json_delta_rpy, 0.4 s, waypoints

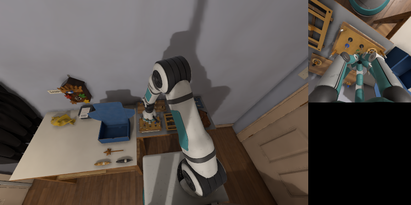R 496 160 991, 1 0 -100, 38 92 0, 6, tips 0 -11 145, 10 -3 145, 7 9 145, -6 9 145, -10 -4 145. Base. Camera 17 180 1829, 62 -7 -78, -11 -99 0

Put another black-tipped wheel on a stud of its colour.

{"arm": {"position": {"x": -13.4, "y": -0.3, "z": -10.2}, "rotation": {"roll": 0.3, "pitch": 0.3, "yaw": 0.3}, "grip": 0.00, "thumb": {"thumb_x": 0.0, "thumb_y": 12.2, "thumb_z": -7.6}, "index": {"index_x": -17.1, "index_y": 5.4, "index_z": -11.3}, "middle": {"middle_x": -10.9, "middle_y": -15.7, "middle_z": -12.3}, "ring": {"ring_x": 10.3, "ring_y": -15.8, "ring_z": -12.1}, "little": {"little_x": 17.3, "little_y": 6.3, "little_z": -11.4}}, "base": {"forward": -0.3, "left": 0.0, "turn_left": 0.0}}
